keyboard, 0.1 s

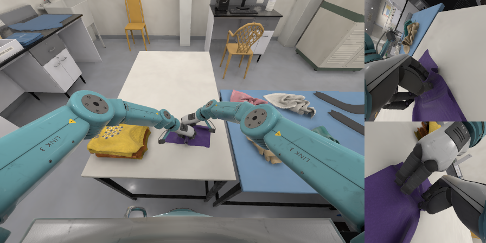R 33 631 461, -2 96 29, -100 -3 4, 0, tips 16 36 124, 21 50 125, 5 46 125. L 25 631 387, 4 97 24, -100 3 4, 18, tips 15 -31 124, 20 -65 125, 4 -63 126. Base. Head 0 52. Camera 1447, 0 79 62, 100 0 0

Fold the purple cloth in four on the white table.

L> a2 z12 middle 0 1 0
